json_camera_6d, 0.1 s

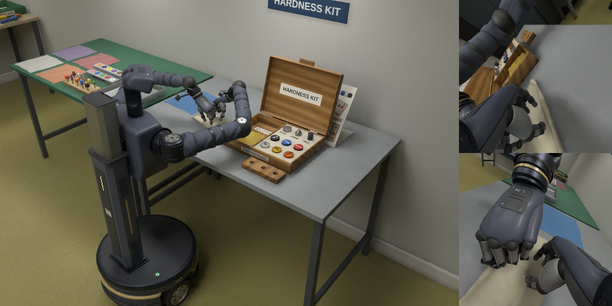R -63 -195 2295, -15 90 41, -69 -39 61, 21, tips 15 22 124, 15 72 125, 6 44 74, -10 40 66, -21 39 60. L -114 -169 2254, 17 74 65, -69 -38 61, 21, tips 15 -22 124, 15 -73 125, 6 -43 74, -10 -40 66, -22 -39 59. Base. Camera 1123, -1 -84 -55
{"right": {"position": [-0.063, -0.195, 2.295], "rotation": [-0.709, 0.197, -0.677, -0.690, -0.393, 0.609], "gripper": 0.021, "thumb": [0.015, 0.022, 0.124], "index": [0.015, 0.072, 0.125], "middle": [0.006, 0.044, 0.074], "ring": [-0.010, 0.040, 0.066], "little": [-0.021, 0.039, 0.060]}, "left": {"position": [-0.114, -0.169, 2.254], "rotation": [-0.701, 0.551, -0.452, -0.693, -0.378, 0.614], "gripper": 0.021, "thumb": [0.015, -0.022, 0.124], "index": [0.015, -0.073, 0.125], "middle": [0.006, -0.043, 0.074], "ring": [-0.010, -0.040, 0.066], "little": [-0.022, -0.039, 0.059]}, "base": [0.000, 0.000, 0.000]}

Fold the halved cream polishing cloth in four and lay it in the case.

{"right": {"position": [-0.064, -0.193, 2.297], "rotation": [-0.709, 0.197, -0.677, -0.689, -0.393, 0.608], "gripper": 0.021, "thumb": [0.015, 0.021, 0.124], "index": [0.015, 0.072, 0.125], "middle": [0.006, 0.044, 0.074], "ring": [-0.010, 0.040, 0.066], "little": [-0.022, 0.039, 0.059]}, "left": {"position": [-0.114, -0.166, 2.256], "rotation": [-0.701, 0.551, -0.453, -0.693, -0.378, 0.614], "gripper": 0.022, "thumb": [0.015, -0.022, 0.124], "index": [0.015, -0.074, 0.126], "middle": [0.006, -0.043, 0.074], "ring": [-0.010, -0.040, 0.066], "little": [-0.021, -0.039, 0.059]}, "base": [0.000, 0.000, 0.000]}
